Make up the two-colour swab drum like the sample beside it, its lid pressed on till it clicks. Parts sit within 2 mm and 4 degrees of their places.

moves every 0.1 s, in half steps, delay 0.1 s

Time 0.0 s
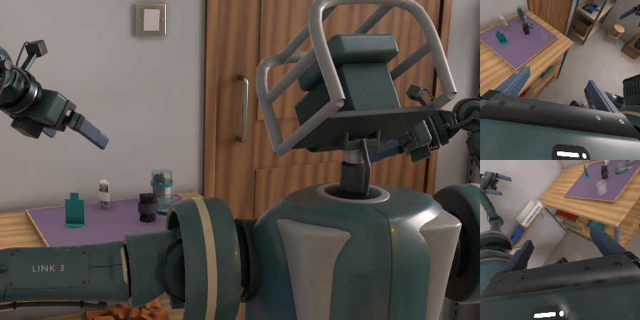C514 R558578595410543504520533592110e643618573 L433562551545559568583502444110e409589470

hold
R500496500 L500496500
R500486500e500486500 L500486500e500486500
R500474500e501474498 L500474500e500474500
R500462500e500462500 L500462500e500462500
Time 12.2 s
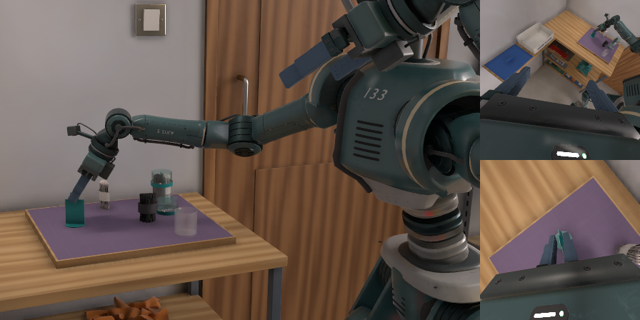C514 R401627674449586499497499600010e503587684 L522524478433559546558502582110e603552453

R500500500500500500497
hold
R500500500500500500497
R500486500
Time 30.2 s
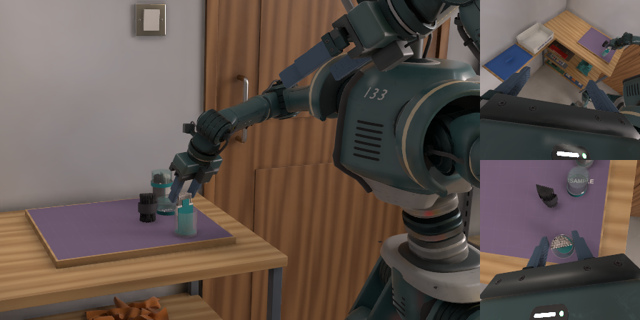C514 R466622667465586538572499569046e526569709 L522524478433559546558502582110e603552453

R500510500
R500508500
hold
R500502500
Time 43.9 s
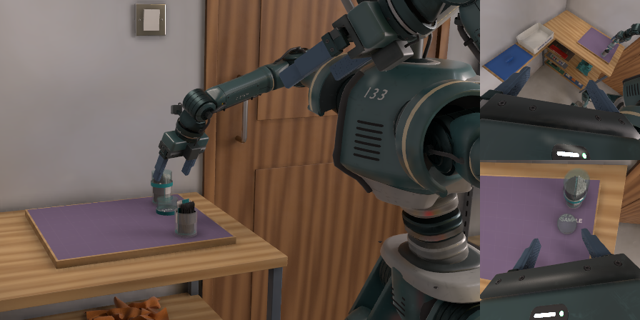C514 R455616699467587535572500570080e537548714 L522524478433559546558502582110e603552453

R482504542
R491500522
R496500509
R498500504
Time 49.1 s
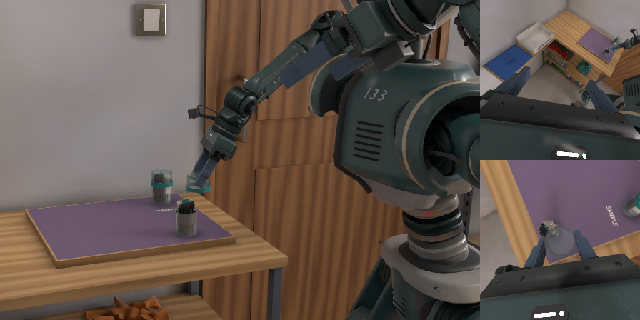C514 R476614670455588485466499594053e555524711 L522524478433559546558502582110e603552453

R509500486498486499500
R505500494
R502500496501498498500
R501500498
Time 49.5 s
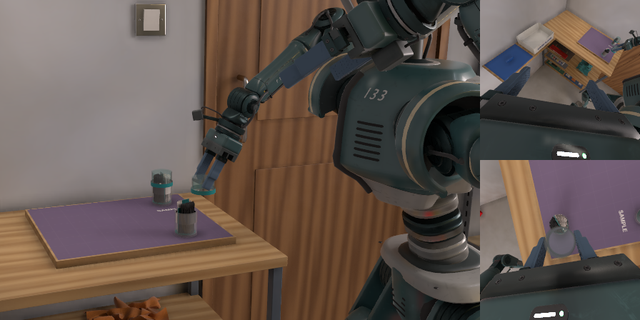C514 R478614668457588480458500591053e555523711 L522524478433559546558502582110e603552453

hold
hold
hold
hold
R482502491499500502500
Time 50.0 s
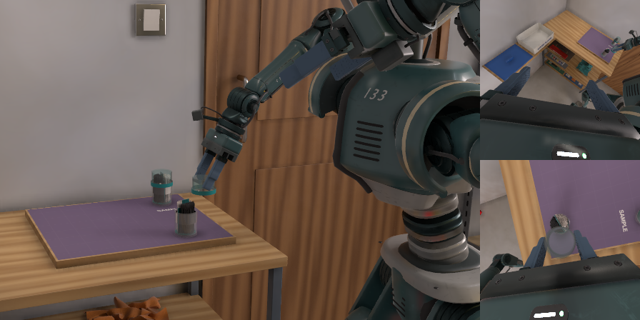C514 R478614668457588480458500591053e555523711 L522524478433559546558502582110e603552453

R464506483
R455510478
R458514482
R473524487
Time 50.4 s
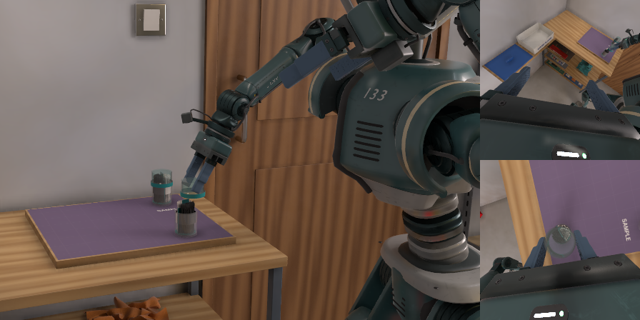C514 R469616664457588480458500591053e547532713 L522524478433559546558502582110e603552453

R489532495
R498532499
R500524500
R500516500
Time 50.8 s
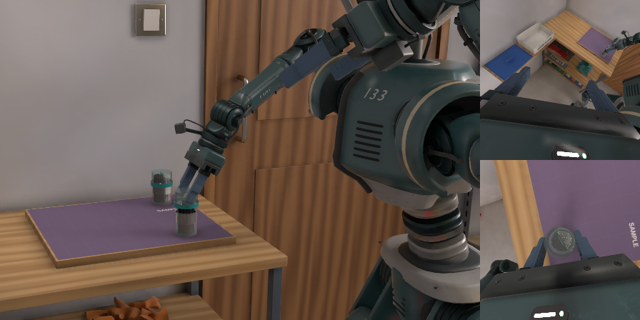C514 R468622663457588480458500591053e544537714 L522524478433559546558502582110e603552453

R500508500
hold
hold
R500500500
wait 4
R500502500
R500504500
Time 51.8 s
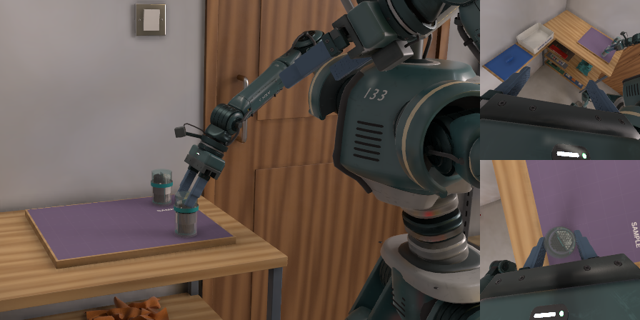C514 R468623663457588480458500591054e543538714 L522524478433559546558502582110e603552453

R500506500
R500508500
R500508500
R500506500
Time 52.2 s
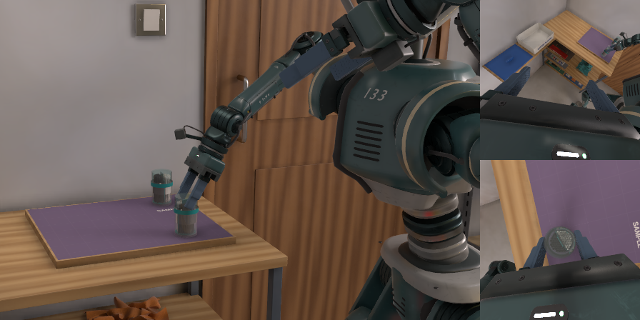C514 R468625663457588480458500591054e543538714 L522524478433559546558502582110e603552453

R500506500
R500508500
hold
R500500500
hold
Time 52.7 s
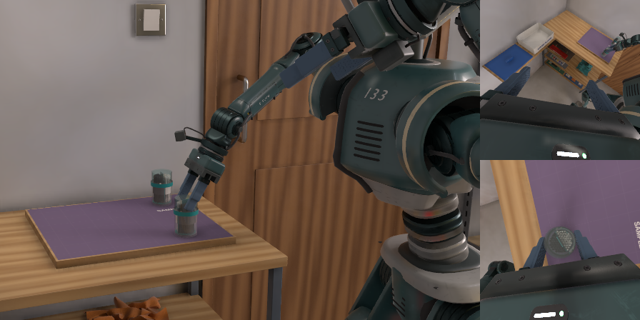C514 R468626663456588480458500591054e542539714 L522524478433559546558502582110e603552452

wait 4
R500504500
R500508500
R500514500
R500518500
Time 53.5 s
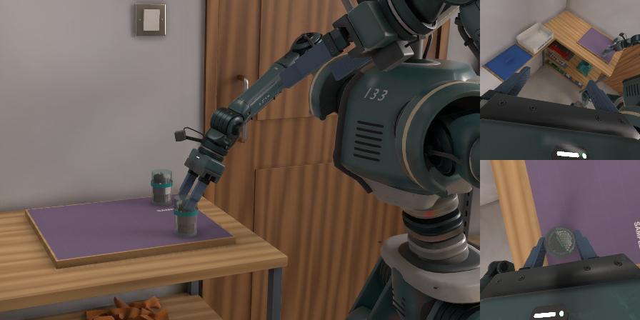C514 R468626663456588480458499591054e542539714 L522524478433559546558502582110e603552453

R500520500
R502524501
R502528501
R500530500
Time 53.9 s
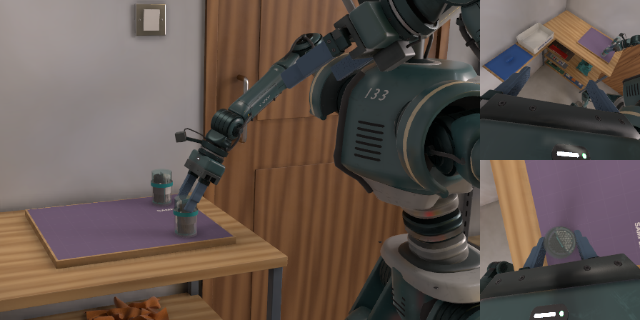C514 R468626663455587480458499591054e542539714 L522524478433558546558502582110e603552453

hold
R502528501
R502518501
R502508501
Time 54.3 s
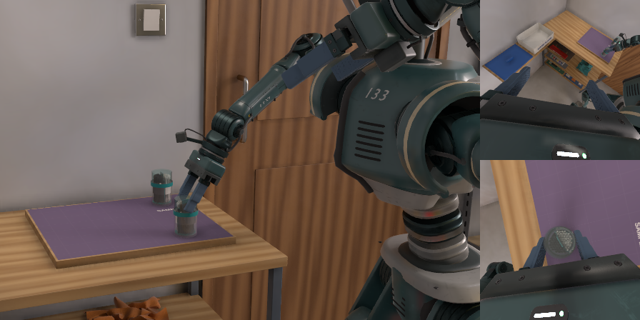C514 R468626663455587480458499591054e542539714 L522524478433559546558502582110e603552453

R502500501
R502494501
R500492500
R498492499
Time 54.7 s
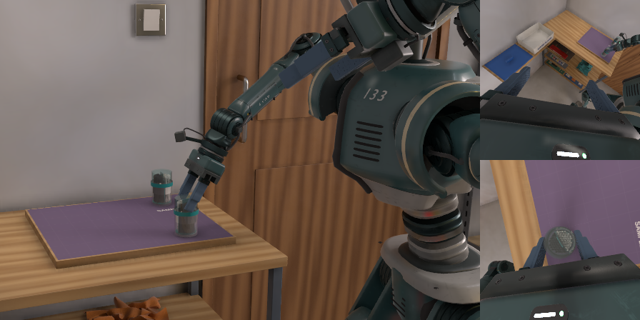C514 R468626663457588480458500591054e542539714 L522524478433559546558502582110e603552452

hold
R500498500
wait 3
R500504500
R500506500
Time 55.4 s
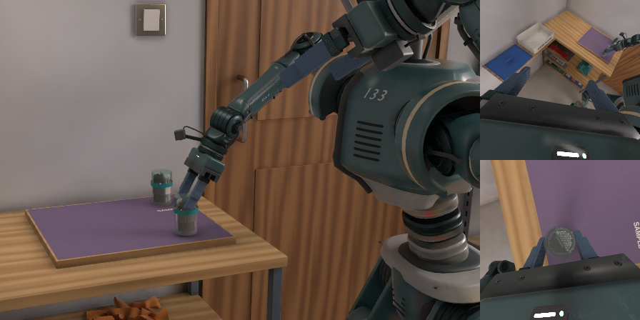C514 R468625663457588480458500591054e542539714 L522524478433559546558502582110e603552453

R500508500
R500506500500500500518
hold
hold
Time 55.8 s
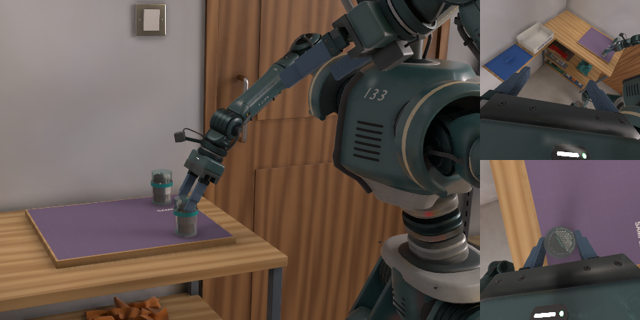C514 R468626663457588480458500591062e542539714 L522524478433559546558502582110e603552453

hold
R500496500
R502478501
R502456501
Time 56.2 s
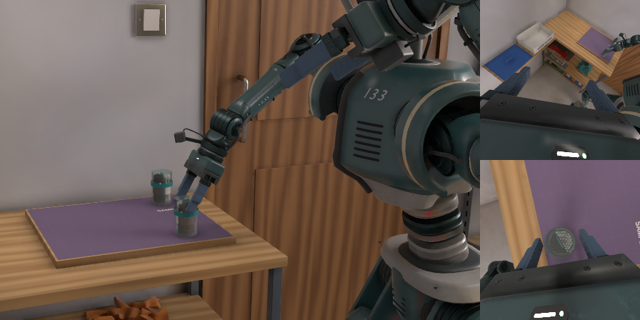C514 R468626663457588480458500591072e543538714 L522524478433559546558502582110e603552453

R509434504
R522422510
R535418515
R544424519
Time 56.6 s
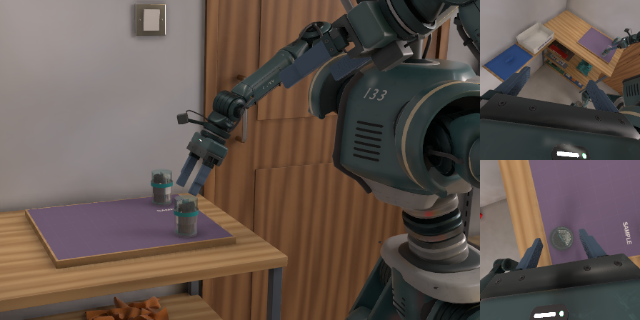C514 R471611664457588480458500591072e552526712 L522524478433559546558502582110e603552453

R542434518
R537448516
R523466511
R513482506
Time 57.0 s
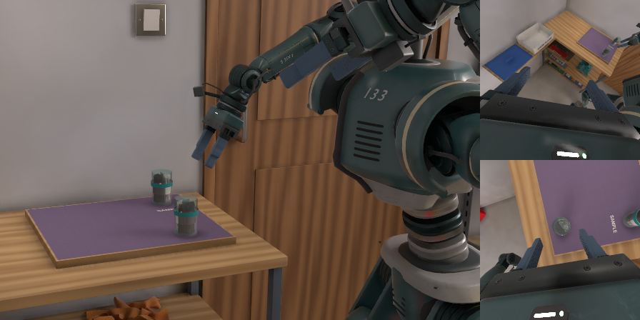C514 R479599668456588480458500591072e564518708 L522524478433559546558502582110e603552453

R505492503
R502498501
hold
hold
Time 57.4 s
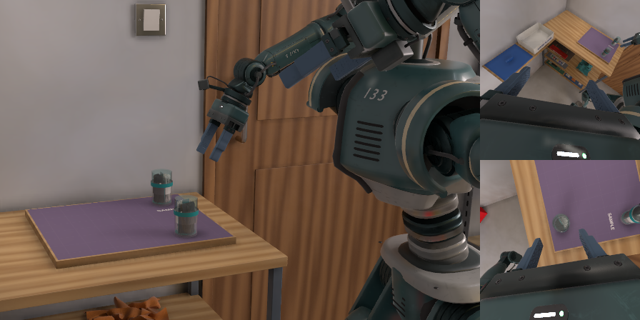C514 R481596668457588480458500591072e567517707 L522524478433559546558502582110e603552453

hold
hold
hold
hold
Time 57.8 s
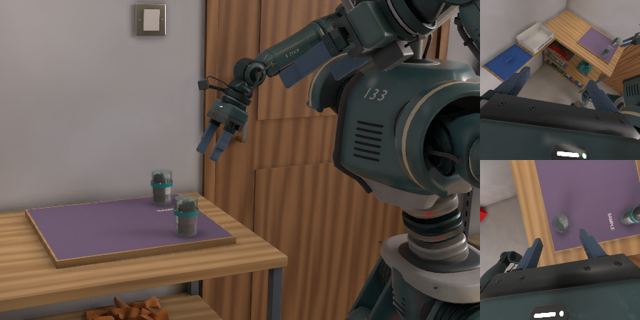C514 R481596669457588480458500591072e567517707 L522524478433559546558502582110e603552453

hold
hold
hold
hold
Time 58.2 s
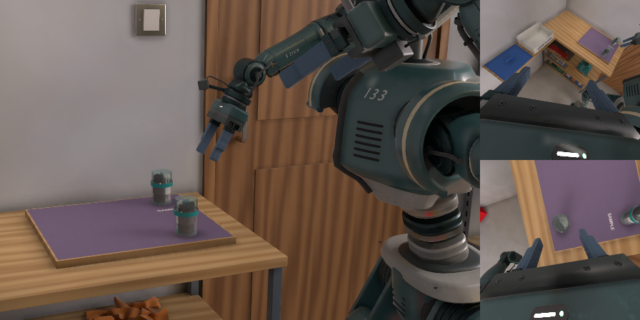C514 R481596669457588480458500591072e567517707 L522524478433559546558502582110e603552453

done
